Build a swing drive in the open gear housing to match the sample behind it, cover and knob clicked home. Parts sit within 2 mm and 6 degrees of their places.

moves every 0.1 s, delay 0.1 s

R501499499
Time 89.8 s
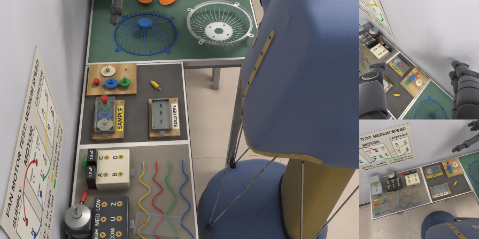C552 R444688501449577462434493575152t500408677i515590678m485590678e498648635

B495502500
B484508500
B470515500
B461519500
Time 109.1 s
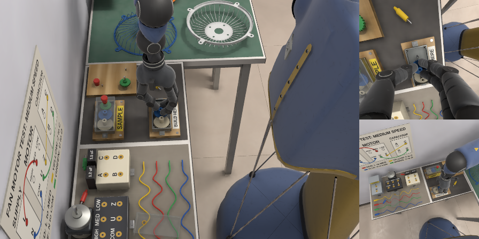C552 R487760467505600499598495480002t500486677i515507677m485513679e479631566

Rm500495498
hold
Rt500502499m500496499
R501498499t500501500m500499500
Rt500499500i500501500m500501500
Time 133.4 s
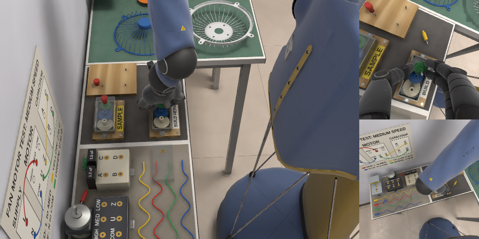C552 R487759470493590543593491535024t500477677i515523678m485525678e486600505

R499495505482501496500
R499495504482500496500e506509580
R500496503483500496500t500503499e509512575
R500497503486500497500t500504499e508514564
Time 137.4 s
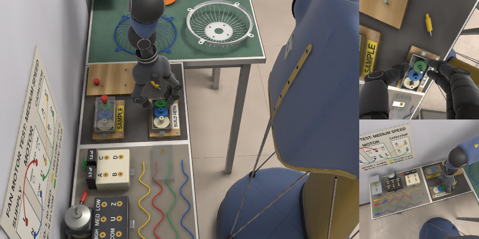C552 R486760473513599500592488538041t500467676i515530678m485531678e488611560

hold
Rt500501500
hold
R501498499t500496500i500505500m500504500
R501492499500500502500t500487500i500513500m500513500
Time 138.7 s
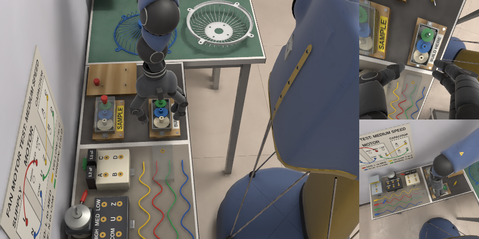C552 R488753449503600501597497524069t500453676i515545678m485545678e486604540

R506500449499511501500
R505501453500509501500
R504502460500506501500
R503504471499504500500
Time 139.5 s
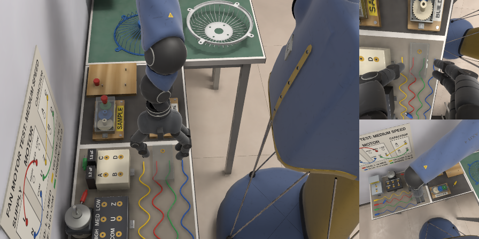C552 R490755422502600500600498506069t500453676i515545678m485545678e480608511

hold
R500506499
R500513498
R500521498
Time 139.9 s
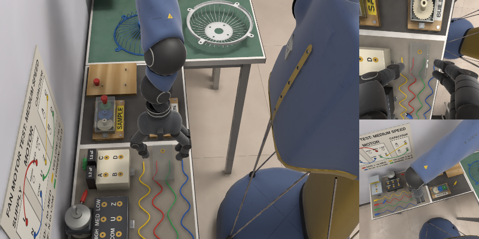C552 R490757422502600500600498506069t500453676i515545678m485545678e479609512

R501524499
R502522499
R501515499
R501508500
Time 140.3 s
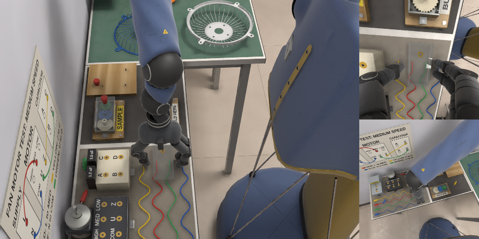C552 R490767422502600500600498506069t500453676i515545678m485545678e475616509

hold
hold
hold
Rt500504501i500496500m500496500
Rt500505500i500495500m500495500
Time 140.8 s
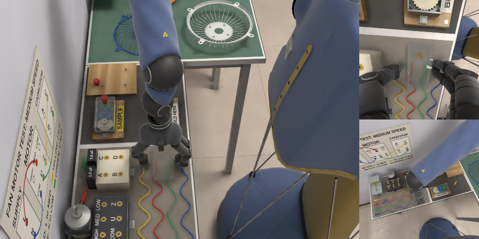C552 R490768422501600500600499506070t500453676i515545678m485545678e474618508

Rt500505500i500495500m500495500
Rt500505500i500495500m500495500
Rt500505500i500495500m500495500
Rt500505500i500494500m500495500
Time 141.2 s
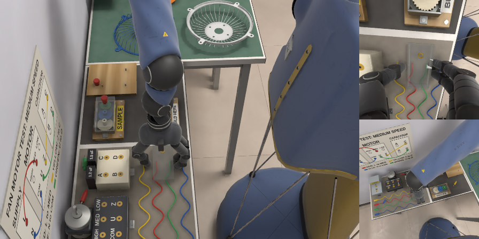C552 R490768422501600500600499506061t500457677i515540678m485540678e474618508

Rt500505500i500494500m500495500
Rt500501500i500499500m500495500
Rt500509498i500493498m500494498
Rt500519495i500486496m500488496
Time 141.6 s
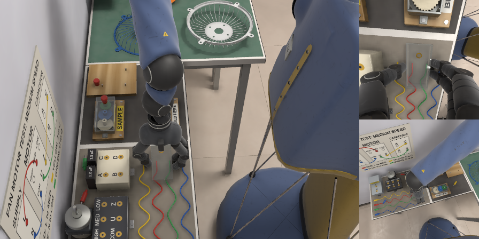C552 R490768422501600500600499506055t500458677i515536679m485535678e474617508

R501499499t500527492i500481494m500482495e501499499
R501492499t500526493i500482495
R501483500i500481495m500482496
R500473505
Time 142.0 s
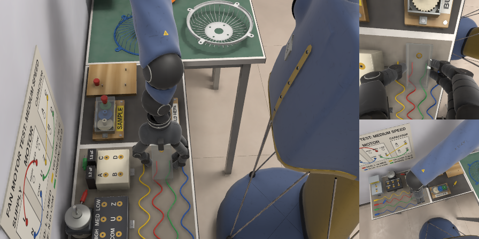C552 R490766422502600500600498506052t500460676i515535678m485535677e475616508

R499468513
R499467527e515476535
R499470539e517477546
R498476547e517483552
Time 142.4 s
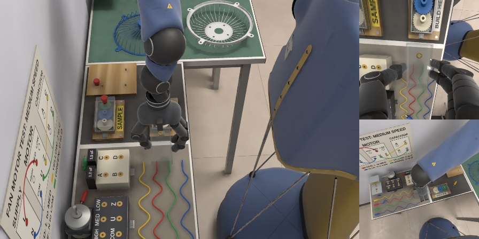C552 R489753431501600500600499506052t500460676i515535678m485535678e480607518

R497484551e515490555
R497492553e514496554
R497498552e513500551
R498506542e508506540
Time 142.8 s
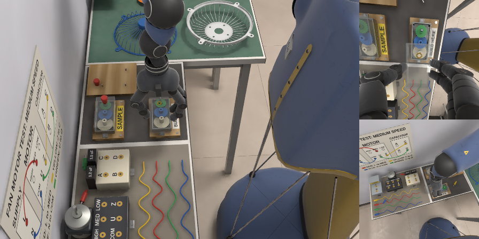C552 R488748453501600499600499506052t500460676i515535678m485535678e488602542

R499513531e501511526
R500518516e495513510
R500516504
R501510499
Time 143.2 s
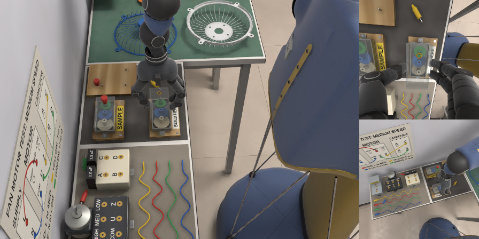C552 R487754465502600499600498506052t500460676i515535678m485535678e489605554

hold
hold
hold
R502500499500502500500t500529491i500478494m500479494
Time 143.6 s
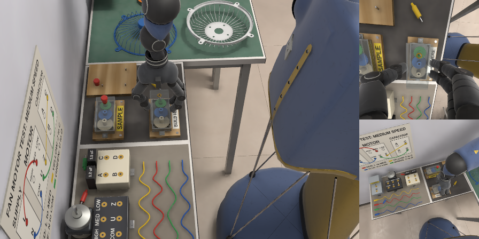C552 R488756465502600500600498506052t500460676i515535678m485535678e488607553

R503502499t500532490i500476493m500476493
R502505500i500475493
R501507500t500532490
R501507499
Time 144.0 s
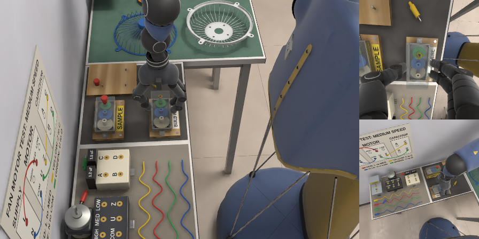C552 R488758465502600500600498505052t500461676i515535678m485535678e487608553

R501506498
R501507499
R501509499
R501508499
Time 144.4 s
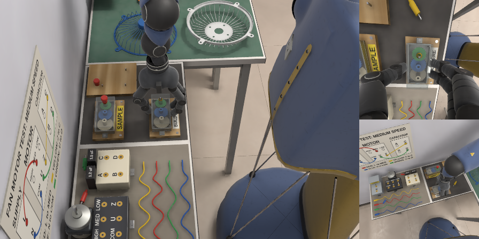C552 R488761465502600500600498505051t500461676i515535678m485535677e484611552

R501508499
R501509500
R501508500
hold
hold
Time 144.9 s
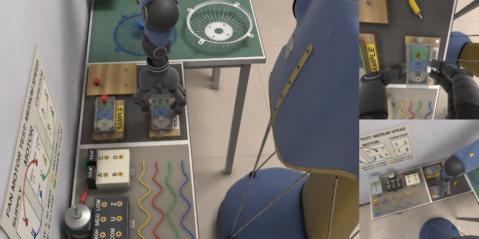C552 R488762465502600500600498505051t500461676i515535678m485535677e484612552

R501504500
R501500500
R501498500e502497500
R501496500e503495500
Re502497501
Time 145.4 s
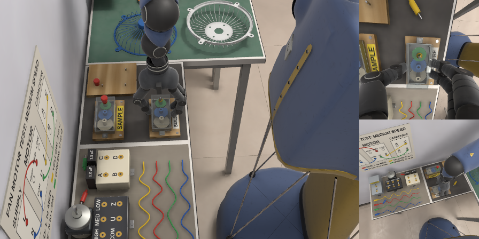C552 R488761465502600500600498505052t500461676i515535678m485535678e484611552

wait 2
Rt500517496i500487497m500487497
R501498500t500501500i500499500m500499500
Rt500499500i500501500m500501500
R501499500t500498500i500502500m500502500
Rt500497500i500503500m500503500
R501498499t500496500i500507500m500506500
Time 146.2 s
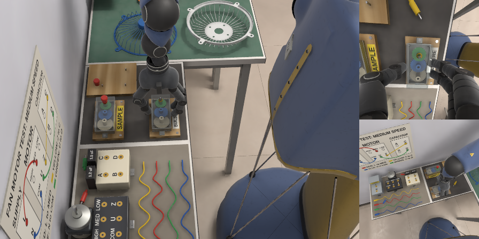C552 R488761465502600500600498505057t500458676i515537678m485537678e485610552

R501491499500501499500t500496500i500506500
R499484500500502499500t500499500
R492477504501507499500i500501500
R484475510501514499500
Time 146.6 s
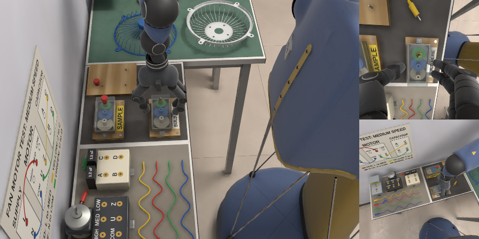C552 R488758465503600500600497503066t500455676i515543678m485542678e486609554

R475478516500523499500
R469484520500530499500e512502531
R467489520500534500500e509506527
R469493519501536500500e507508524
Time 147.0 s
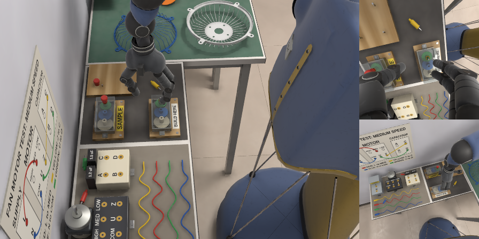C552 R478749472504600498596495472066t500455676i515543678m485543678e492607564

R471495519501536500500e505510523
R472496518500536500500e505511522
R472497517500536500500e504511522
R472498518500537500500e503514520
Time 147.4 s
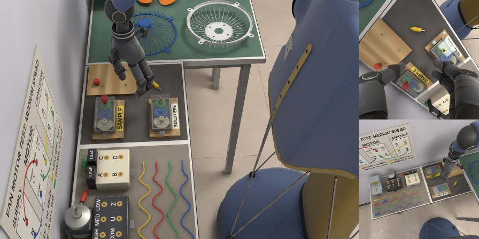C552 R465747480504600496568494427066t500455676i515543678m485543678e495610574

R472499518500536500500e502514519
R471501518500536500500e501515517
R470502519500535501500e501515516
R469503520500534501500e501515515
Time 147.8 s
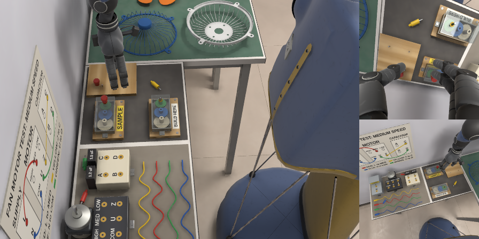C552 R452747489502600493519493402066t500455676i515543678m485543678e497615582

R469506520500530501500e499515513
R471509519500524501500e497516510
R480511513500515501500
R489512507500509501500
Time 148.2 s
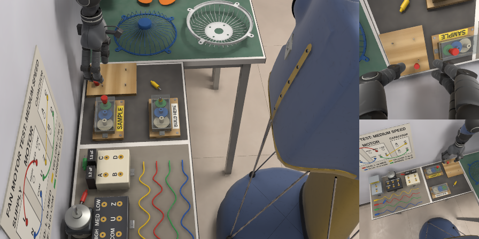C552 R438750498499600492475492403066t500455676i515543678m485543678e496621587

R496507502
hold
hold
hold
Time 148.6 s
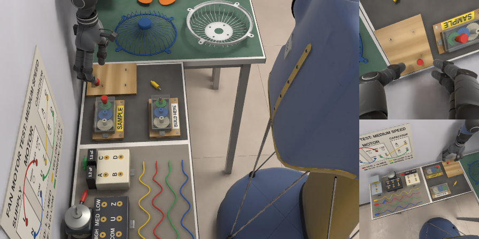C552 R435754500497600492467492406066t500455676i515543678m485543678e495625588

hold
R500504498t500508500i500491500m500492500
R500510498t500512500i500488500m500488500
R500517498t500512500i500488500m500488500
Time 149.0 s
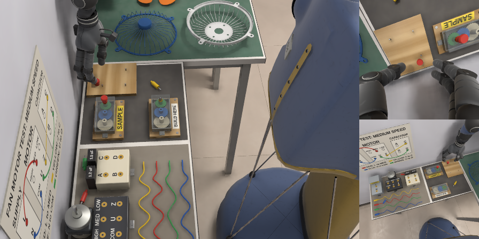C552 R435754500497600492468492406062t500457676i515541678m485541678e495625588

R501520499t500511500i500489500m500489500e492512497
R501517499t500507499i500494499m500495499
R501512499t500502500i500497500m500498500
Rt500504499i500495499m500496499
